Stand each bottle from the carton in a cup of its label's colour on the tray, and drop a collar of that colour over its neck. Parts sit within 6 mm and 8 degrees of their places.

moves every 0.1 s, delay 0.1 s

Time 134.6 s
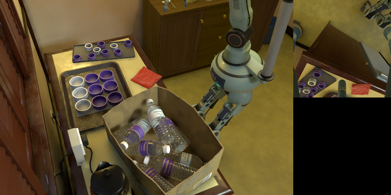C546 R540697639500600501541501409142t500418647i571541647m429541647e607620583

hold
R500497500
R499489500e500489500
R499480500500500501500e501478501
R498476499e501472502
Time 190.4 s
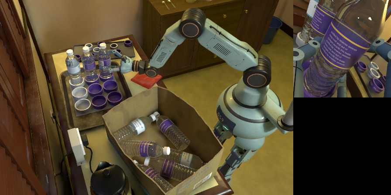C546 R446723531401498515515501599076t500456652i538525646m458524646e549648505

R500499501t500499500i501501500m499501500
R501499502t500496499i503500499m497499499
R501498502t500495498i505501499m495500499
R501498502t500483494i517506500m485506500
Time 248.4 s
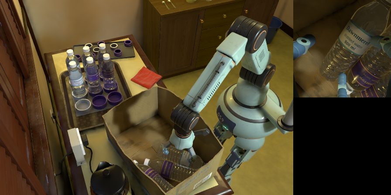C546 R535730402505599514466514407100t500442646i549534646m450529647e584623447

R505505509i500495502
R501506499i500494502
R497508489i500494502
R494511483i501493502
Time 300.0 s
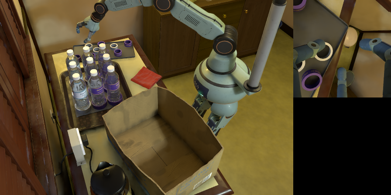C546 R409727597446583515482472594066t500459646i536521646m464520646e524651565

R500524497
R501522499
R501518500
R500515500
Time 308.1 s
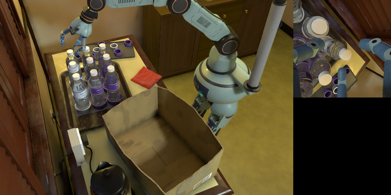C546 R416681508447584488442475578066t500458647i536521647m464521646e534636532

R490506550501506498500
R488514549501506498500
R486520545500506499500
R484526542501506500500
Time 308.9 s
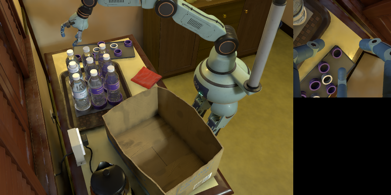C546 R404699549449586499457476587066t500458647i536521647m464521646e523648547

R486539532501505501500
R487541530501505501500
R488542528500505501500
R490538523500504501500
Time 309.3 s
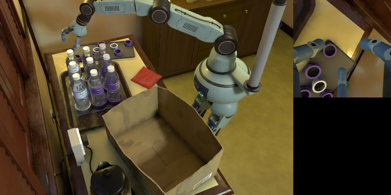C546 R398716563449586504463475589066t500458647i536521647m464521646e517660552

R492533518500503501500
R496519510
R499506503501501500500
hold
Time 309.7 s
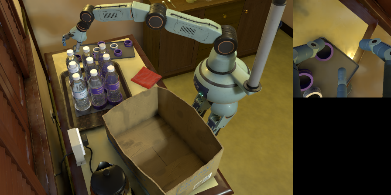C546 R395728570449586505467475591066t500458647i536521647m464521646e514670556

R500500499500500500500
hold
hold
R502510498
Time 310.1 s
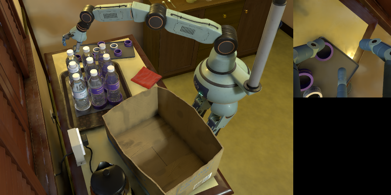C546 R395728570449586506467474591066t500458647i536521647m464521646e514670556

R503519496
R502522497
R501521499
R500519500
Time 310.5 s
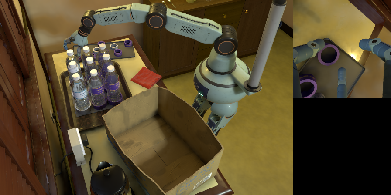C546 R396735568449586506467474591066t500458647i536521647m464521646e514669555

R500514500
R500509500
hold
hold
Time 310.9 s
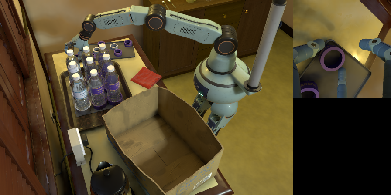C546 R396740568449586506467474591066t500458647i536521647m464521646e513671555

hold
Rt500511500i491494500m510494500
Rt500503499i496498499m503498499
Rt500504500i496498500m503498500
Rt500501500i495497500
Rt500504500i497498500m504498500
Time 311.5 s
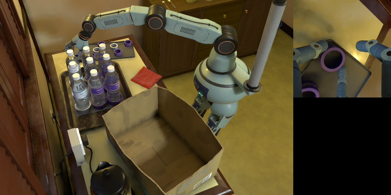C546 R396740568449586506467474591056t500463646i531518646m469518646e513671555

Ri497498499
Rt500501500i499500500m500500501
Rt500503499i497498499m501498499
hold
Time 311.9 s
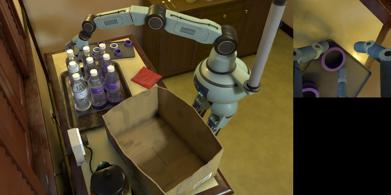C546 R396740568449586506467474591051t500465647i527516646m470518647e513671555

Rm503497499
Ri498499500
hold
hold
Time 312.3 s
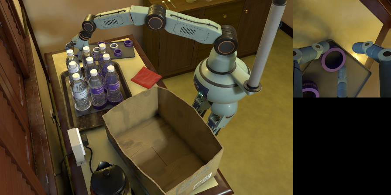C546 R396740568449586506467474591048t500467646i525514646m470518646e513671555

R501485499
R502469498
R504458493501498501500
R506456487501497500500
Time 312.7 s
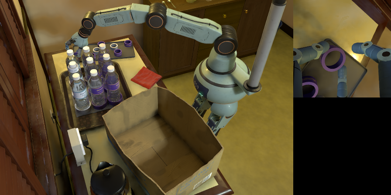C546 R396734568449586506467474591047t500467646i524514646m470518646e514668555

R508454482500497500500
R510454478500496500500
R513455474500495499500
R515457472500495499500
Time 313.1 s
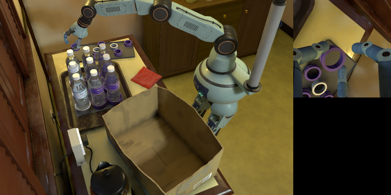C546 R399714561448585504463473589047t500467646i524514646m470517646e519655552

R516458471500495500500
R517460470500495500500
R519461470500495500500
R521463469500494500500
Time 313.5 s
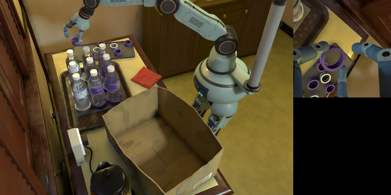C546 R406695548448585500456473586047t500467646i524514646m470517646e526643546

R523465467500494501500
R524470466500494500500
R526477463500494500500
R529485460499493499500
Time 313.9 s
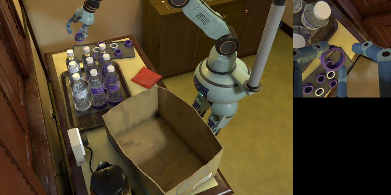C546 R416680534447585496449472581047t500467646i524514646m470517646e537631541

R530495458499492499500
R529503460499493499500
R526510465500494498500
R523512470500494498500
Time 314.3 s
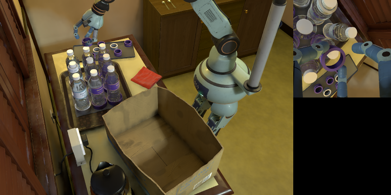C546 R429677516448585490440473576047t500467646i524514646m470517646e548622536

R513508483
hold
hold
hold
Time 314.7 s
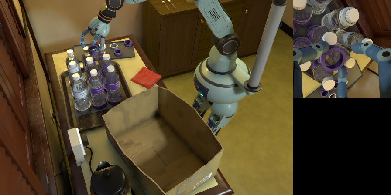C546 R436680507450586487436474572047t500467646i524514646m470517646e552620534

R492506488
R485513478
R486522481
R493527491
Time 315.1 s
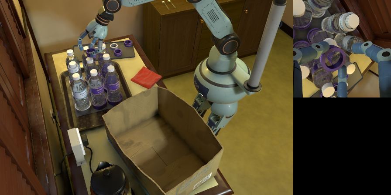C546 R433682504450586487436474572047t500467646i524514646m470517646e548623532

R499526498
R501522499
R500513499
hold
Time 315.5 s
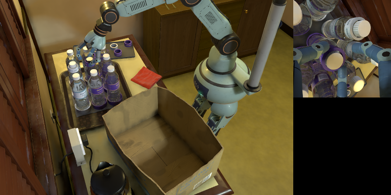C546 R431694500450586487436474572047t500467646i524514646m470517646e545625530

hold
hold
Rt500501500m501499500
Rt500501500m501500500
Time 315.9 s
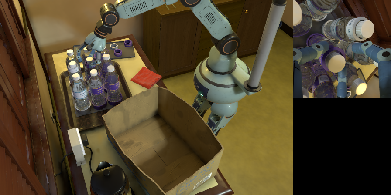C546 R431695500450586487436474572047t500467646i524514646m471517646e545625530

Rt500498500i502501500m498501500
Rt500496500i504502500m496502500
Rt500492500i511506501m493503500
Rt500493500
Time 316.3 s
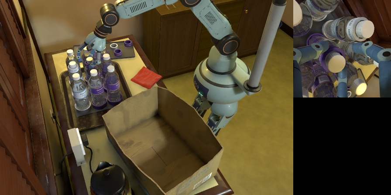C546 R431695500450586487436474572051t500465646i525514646m469519647e545625530

Rt500496500i508505500m497501500
Ri504503500
hold
hold
